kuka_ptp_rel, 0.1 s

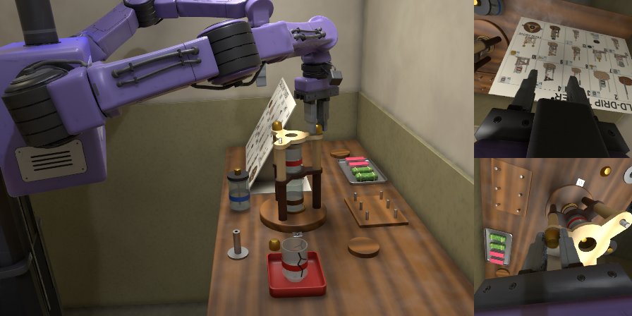R joints 102 6 74 51 76 104 90, 622 -40 242, 0 0 -100, -98 -17 0, 23. L joints 126 35 52 75 90 101 -21, 591 256 312, 0 0 -100, 31 95 0, 50. Torso joints 754. Camera 172 -906 541, 25 90 -36, 95 -30 -7

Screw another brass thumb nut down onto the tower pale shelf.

R: PTP_REL {A1 -0.25, A2 0.01, A3 0.49, A4 -0.10, A5 -0.64, A6 0.33, A7 11.64}
R: GRIP(12.4)
